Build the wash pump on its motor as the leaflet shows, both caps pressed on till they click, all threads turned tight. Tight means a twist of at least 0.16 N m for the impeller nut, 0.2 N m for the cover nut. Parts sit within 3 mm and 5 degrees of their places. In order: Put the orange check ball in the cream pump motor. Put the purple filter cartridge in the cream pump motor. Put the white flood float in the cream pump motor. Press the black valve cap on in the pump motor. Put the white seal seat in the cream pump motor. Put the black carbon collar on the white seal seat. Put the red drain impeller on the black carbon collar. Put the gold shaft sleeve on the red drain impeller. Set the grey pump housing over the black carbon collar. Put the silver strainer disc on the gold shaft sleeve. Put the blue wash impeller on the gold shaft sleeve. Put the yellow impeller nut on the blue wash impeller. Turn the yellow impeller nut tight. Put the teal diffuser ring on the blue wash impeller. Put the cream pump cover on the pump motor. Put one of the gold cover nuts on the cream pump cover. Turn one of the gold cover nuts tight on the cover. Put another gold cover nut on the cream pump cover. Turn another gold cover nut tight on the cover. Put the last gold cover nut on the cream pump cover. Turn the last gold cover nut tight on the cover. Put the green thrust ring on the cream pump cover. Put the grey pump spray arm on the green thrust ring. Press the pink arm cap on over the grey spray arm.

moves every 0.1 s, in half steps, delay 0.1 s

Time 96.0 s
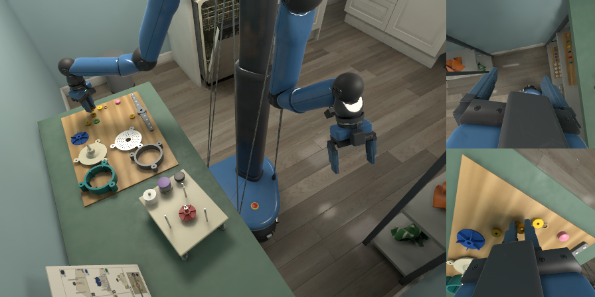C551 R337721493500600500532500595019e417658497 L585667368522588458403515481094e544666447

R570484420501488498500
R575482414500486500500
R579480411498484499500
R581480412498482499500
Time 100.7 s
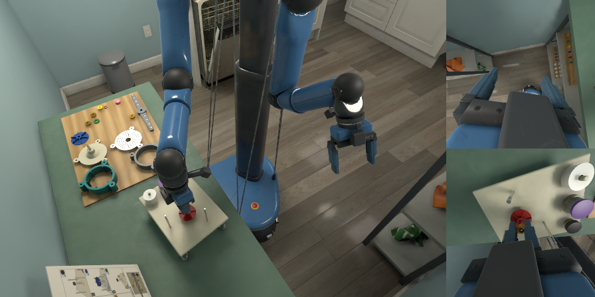C551 R460697353500600500443500582019e457639433 L585667368521588458403515481094e544666447

R500510500
R500510500
R500508500
R502510501
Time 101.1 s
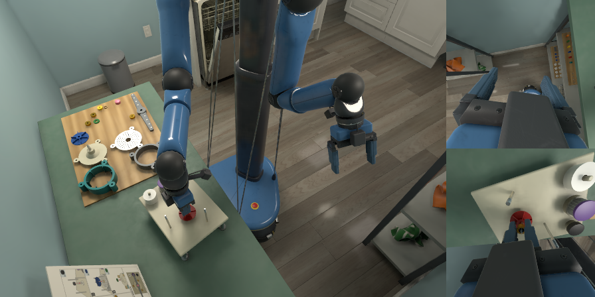C551 R460700353500600500443500582019e457639433 L585667368521588458403515481094e544666447

R502510501
R500510500
R500508500
R500508500
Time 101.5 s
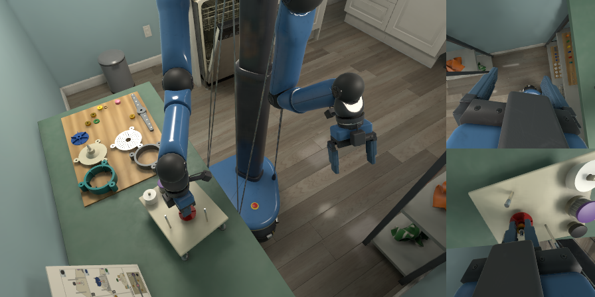C551 R460702353500600500443500582019e457639433 L585667368521588458403515481094e544666447

R499510502
R500510500
R500506500
R500502500
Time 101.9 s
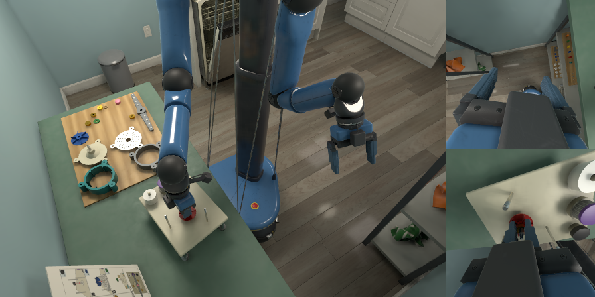C551 R460704353500600500443500582019e457639433 L585667368521588458403515481094e544666447

hold
hold
R500502500502500501510
R500502500502500501507
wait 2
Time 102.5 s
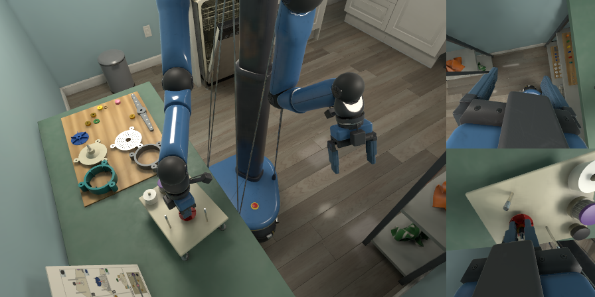C551 R460704353500600501443499582019e457638433 L585667368521588458403515481094e544666447

hold
R500498500
hold
hold
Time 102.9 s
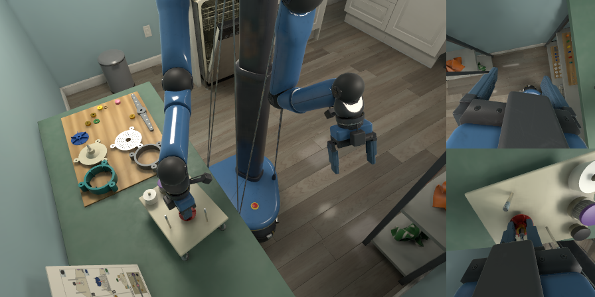C551 R460704353500600501443499582026e457638433 L585667368521588458403515481094e544666447

hold
R500484500
R500466500
R499456502
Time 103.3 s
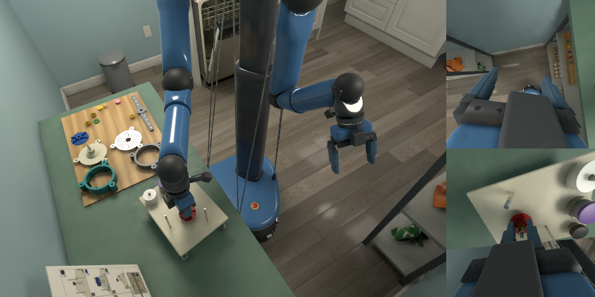C551 R460701353500600500443500582026e457639433 L585667368521588458403515481094e544666447

R497452507
R489450519501502498500
R479452536501504498500
R463462565500508500500
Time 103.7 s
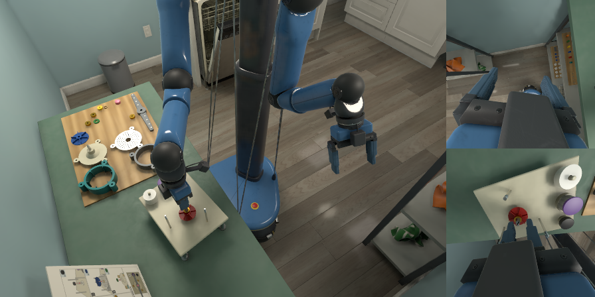C551 R458690358501600500444500583026e455642437 L585667368521588458403515481094e544666447

R451478587500510500500
R444502597497510501500
R442522601496510500497
R442536601497512501500
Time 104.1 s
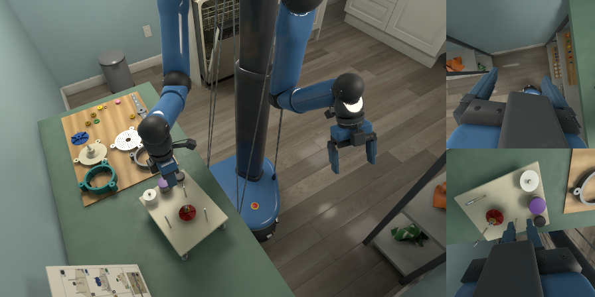C551 R444690381500600497452503588026e451655455 L585667368521588458403515481094e544666447

R443544599502512501500
R445546600504512500500
R445546600506514501496
R443544599506514501500
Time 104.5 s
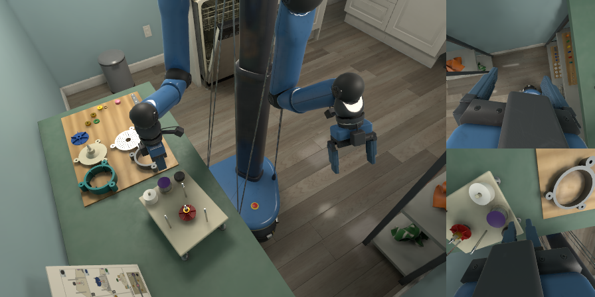C551 R434699400500600499459501591022e449663475 L585667368521588458403515481094e544666447

R445544598503514499500
R445544598502514501500
R446544596501514503500
R448542593502512501500
